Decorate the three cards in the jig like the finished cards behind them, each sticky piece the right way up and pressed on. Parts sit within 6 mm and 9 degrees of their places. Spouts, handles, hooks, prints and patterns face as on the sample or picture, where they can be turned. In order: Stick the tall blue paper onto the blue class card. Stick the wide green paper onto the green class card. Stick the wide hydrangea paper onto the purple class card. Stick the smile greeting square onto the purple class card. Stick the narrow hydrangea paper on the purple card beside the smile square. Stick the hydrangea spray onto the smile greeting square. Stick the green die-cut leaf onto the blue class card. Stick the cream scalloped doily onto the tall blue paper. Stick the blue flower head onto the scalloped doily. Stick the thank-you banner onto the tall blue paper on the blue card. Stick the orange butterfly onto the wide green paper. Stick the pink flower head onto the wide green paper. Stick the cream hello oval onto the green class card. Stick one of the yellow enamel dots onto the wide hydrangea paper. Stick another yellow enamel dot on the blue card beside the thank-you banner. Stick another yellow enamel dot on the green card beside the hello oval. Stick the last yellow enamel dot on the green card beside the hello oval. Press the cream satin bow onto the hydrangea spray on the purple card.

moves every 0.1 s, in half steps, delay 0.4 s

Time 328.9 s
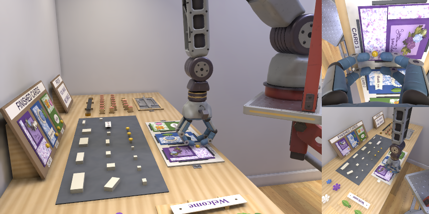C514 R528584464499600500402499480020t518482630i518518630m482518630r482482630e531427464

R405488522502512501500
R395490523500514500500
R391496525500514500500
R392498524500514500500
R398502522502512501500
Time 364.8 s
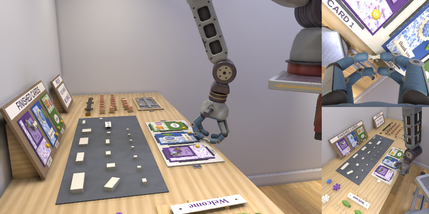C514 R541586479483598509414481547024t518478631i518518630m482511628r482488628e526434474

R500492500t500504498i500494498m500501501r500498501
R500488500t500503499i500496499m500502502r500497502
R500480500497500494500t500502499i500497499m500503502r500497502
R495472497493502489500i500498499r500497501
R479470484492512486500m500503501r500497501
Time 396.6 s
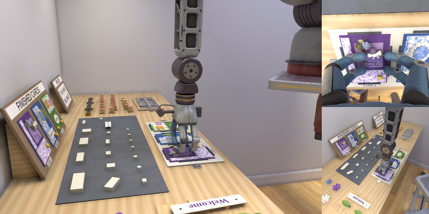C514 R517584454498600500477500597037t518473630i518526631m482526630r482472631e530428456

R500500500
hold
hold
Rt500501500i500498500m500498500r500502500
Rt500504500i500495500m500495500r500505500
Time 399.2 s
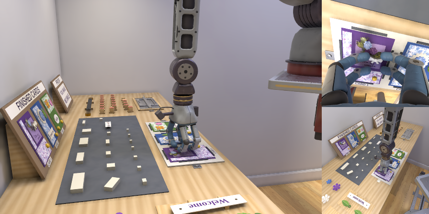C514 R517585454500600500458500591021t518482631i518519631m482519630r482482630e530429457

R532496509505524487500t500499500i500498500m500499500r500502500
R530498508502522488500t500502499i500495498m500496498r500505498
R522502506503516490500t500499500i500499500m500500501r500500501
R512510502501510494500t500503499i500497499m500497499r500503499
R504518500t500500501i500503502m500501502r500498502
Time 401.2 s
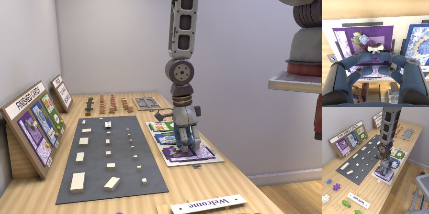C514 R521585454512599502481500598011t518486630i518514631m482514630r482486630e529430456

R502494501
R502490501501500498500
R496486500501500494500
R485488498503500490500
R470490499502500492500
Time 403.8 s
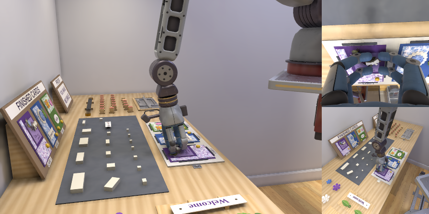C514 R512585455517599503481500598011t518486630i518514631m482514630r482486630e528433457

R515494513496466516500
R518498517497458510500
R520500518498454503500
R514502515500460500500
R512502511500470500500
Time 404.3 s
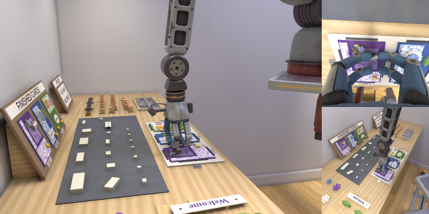C514 R513582456503600501470500595011t518486631i518514631m482514630r482486630e530428458

R506502506500484500500
hold
hold
hold
hold
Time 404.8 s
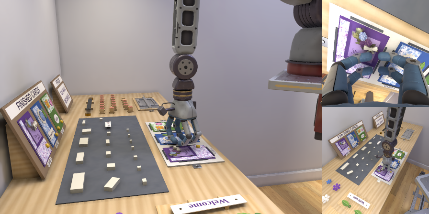C514 R517582460500600500441500581011t518486631i518514631m482514630r482486630e530426461

R501506498
R499512497
R499512497500498500500
R499510497
R499506495
R497502494500502500500
R498500492500508500500
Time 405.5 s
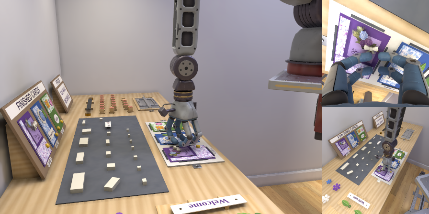C514 R517583460500600500440500580011t518486631i518514631m482514630r482486630e530427461

R499500493500516500500
R500500491500522500500
R501500489500524500500
R500500488500522500500
R500500491500520500500
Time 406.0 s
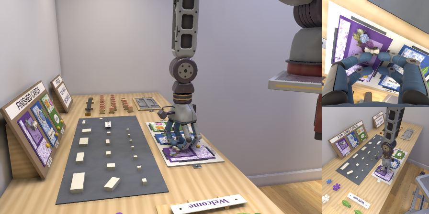C514 R516585458500600500441500581011t518486631i518514631m482514630r482486630e529429460

hold
hold
hold
hold
hold
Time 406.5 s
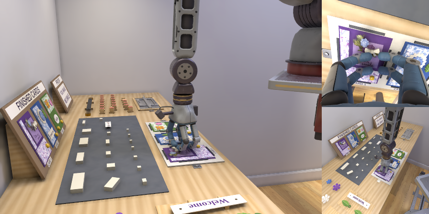C514 R516585456500600500457500591011t518486631i518514631m482514630r482486630e529429458

R500496500
R502492501
R500488500500502500500
R497488498
R489490491500508500500
R482494487500516500500
R478498485500520500500
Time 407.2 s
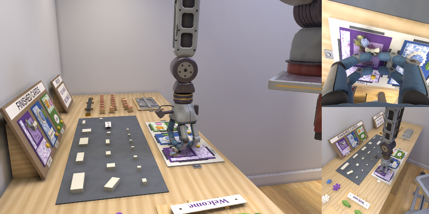C514 R517584456500600500459500591011t518486631i518514631m482514630r482486630e530428458

R477502484500522500500
R482504487500518500500
R489508491500510500500
R494510494500504500500
R497512498
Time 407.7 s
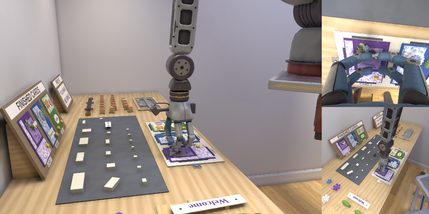C514 R513582453500600500469500595011t518486631i518514631m482514630r482486630e531427456

R500510500
R502508501
R504504500
R506500501
R508500502
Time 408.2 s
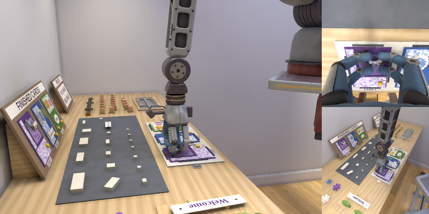C514 R511584452500600500476500597011t518486631i518514631m482514630r482486630e530429455

R506500501
hold
hold
hold
hold
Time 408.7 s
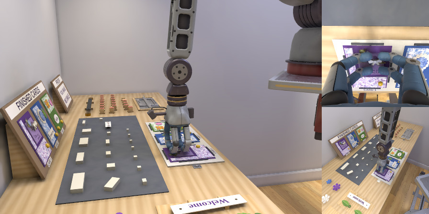C514 R512585452500600500476500597011t518486631i518514631m482514630r482486630e529430455

hold
R500494500
R500490500
R506488501
R512492502
R514496503
R514504503
R511508501
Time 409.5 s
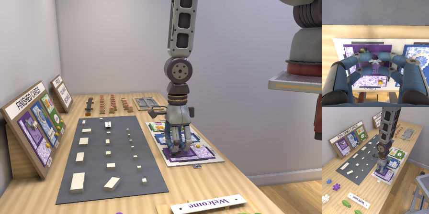C514 R512584452500600500476500597011t518486631i518514631m482514630r482486630e530429455

R506510501
R500508500
R500504500
hold
Ri500501501
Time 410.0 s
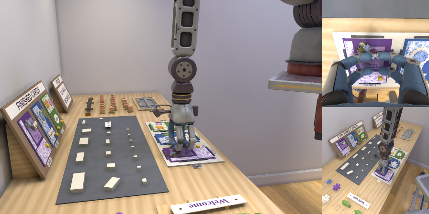C514 R515583452500600500476500597011t518486631i518514631m482514630r482486630e530428455

R500502500t500499501
R500498500
R497494501
R489492499i500501501
R482494495
R482502495
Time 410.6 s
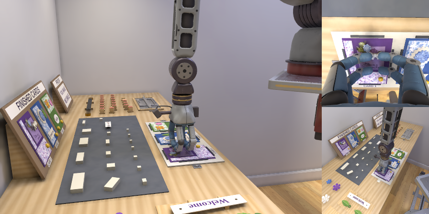C514 R516584452500600500476500597011t518486630i518513630m482514630r482486630e530428455

R486508497
R492510498
R498508499
R504506500
R505504503
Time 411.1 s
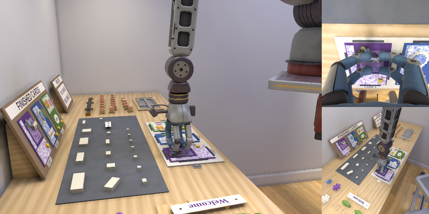C514 R513583452500600500476500597013t518486631i518514631m482514630r482486630e530428455

R508500502
Ri500500499
R506500501
hold
hold
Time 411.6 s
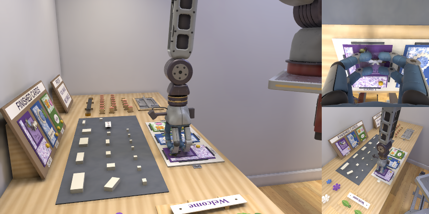C514 R512585452500600500476500597013t518486631i518514631m482514630r482486630e529430455

hold
hold
R497500501500502500500
R496500502500504500500
R496504502500504500500
R499508502
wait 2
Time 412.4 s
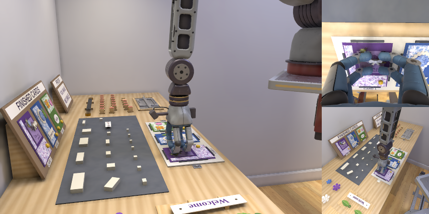C514 R513585452500600500476500597013t518485631i518514630m482514630r482486630e530429455

hold
R502504501
Rt500501500
Rt500501501
R500504500
hold
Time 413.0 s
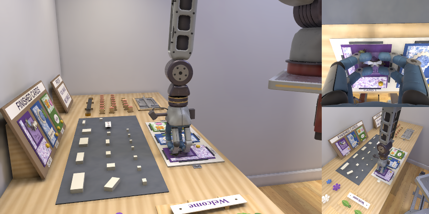C514 R513585452500600499478500598012t518486630i518514630m482514630r482486630e529430455

hold
R502496501t500499502
R502488501
R504484500
R509486500
R515492502t500500499
R521500503
R517508503
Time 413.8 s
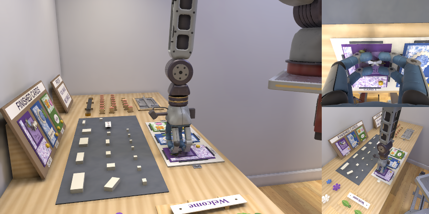C514 R513585452500600499478501598012t518486631i518514630m482514630r482486630e530429455

R509512500
R502508501
Ri500500501
hold
hold
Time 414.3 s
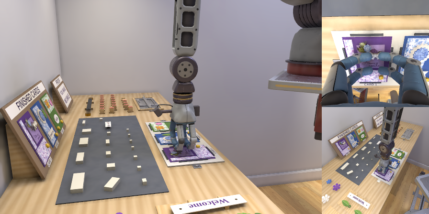C514 R516583453500600500478500598012t518486631i518514630m482514630r482486630e530428455

R502496501t500499501
R502490501
R500490500i500500501
hold
hold
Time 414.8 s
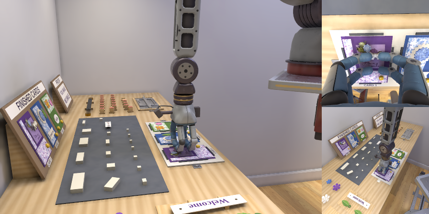C514 R517584453500600500478500598011t518486630i518514630m482514630r482486630e530428455

hold
R500494500t500497500i500503499m500504500r500496500
R500488500t500493500i500507499m500507500r500493500
R500478500t500490500i500510499m500510500r500490500
R500470500t500490500i500511500m500511500r500489500
R500460500t500490500i500512500m500512500r500489500
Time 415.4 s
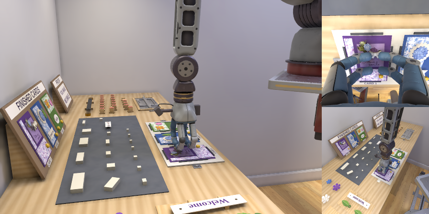C514 R517582453500600500478500598012t518486631i518514631m482514630r482486630e531427455

R500454500t500490504i500512504m500512504r500489504
R499442502t500489509i500512509m500512509r500488509
R500432504t500489512i500511513m500511513r500488513
R500420509t500489511i500510512m500510512r500489512
R502414513i500506507m500506507
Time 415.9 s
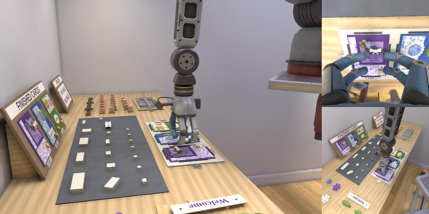C514 R517576453500600500478500598038t518472631i518527630m482527630r482473631e534421456

R503410518i500503503m500503503
R504414525
R506422533
R507434541
R509454544
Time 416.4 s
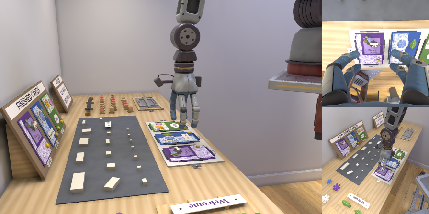C514 R517558454500600500478500598074t518455646i518545646m482545646r482455646e545406459

R507474543
R504492532
R503504523
hold
hold
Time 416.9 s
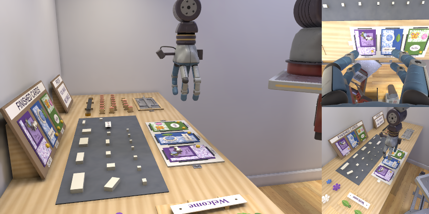C514 R519540463500600499478500598075t518454647i518546647m482546647r482455647e559392467

hold
hold
hold
hold
hold
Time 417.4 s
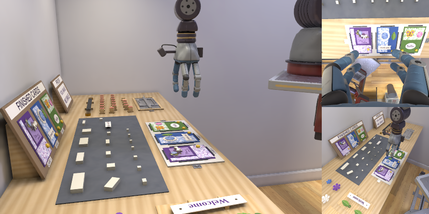C514 R520539468500600500478500598075t518454647i518546647m482546647r482455647e559392470

hold
hold
hold
hold
hold
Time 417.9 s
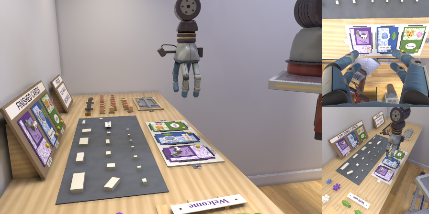C514 R520540468500600500478500598075t518454647i518546647m482546647r482455647e559392470

hold
hold
hold
hold
hold
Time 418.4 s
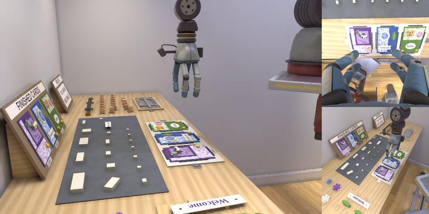C514 R520540468500600500478500598075t518454647i518546647m482546647r482455647e559392470

done
